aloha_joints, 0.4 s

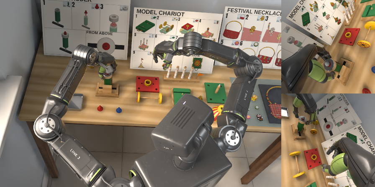R joints 113 53 -75 111 -90 90 -134, 446 -183 203, 0 1 -100, 97 26 0, 20, tips 15 22 124, 15 71 125, 6 43 74, -10 40 66, -21 39 60. L joints 101 25 -80 75 105 -70 -13, 548 21 130, -1 -1 -100, -42 91 0, 41, tips 15 -19 124, 24 -74 126, 6 -75 126, -10 -40 66, -21 -39 59. Torso joints 221. Base. Camera -202 369 1132, 48 -35 -81, -49 -87 9
[1.766, 0.429, -1.400, 1.312, 1.833, -1.225, -0.230, 0.42, 0.015, -0.019, 0.124, 0.024, -0.074, 0.126, 0.006, -0.075, 0.126, -0.010, -0.040, 0.066, -0.021, -0.039, 0.059, 1.978, 0.918, -1.302, 1.945, -1.579, 1.565, -2.342, 0.21, 0.015, 0.022, 0.124, 0.015, 0.071, 0.125, 0.006, 0.043, 0.074, -0.010, 0.040, 0.066, -0.021, 0.039, 0.060, 0.221, 0.000, 0.000, 0.000]

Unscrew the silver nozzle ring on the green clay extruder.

[1.722, 0.209, -1.298, 0.823, 2.084, -1.619, -1.102, 0.42, 0.015, -0.020, 0.124, 0.024, -0.075, 0.125, 0.006, -0.075, 0.126, -0.010, -0.040, 0.066, -0.021, -0.039, 0.059, 1.979, 0.919, -1.301, 1.946, -1.578, 1.566, -2.341, 0.21, 0.015, 0.022, 0.124, 0.015, 0.071, 0.125, 0.006, 0.044, 0.075, -0.010, 0.040, 0.067, -0.021, 0.039, 0.060, 0.221, 0.000, 0.000, 0.000]
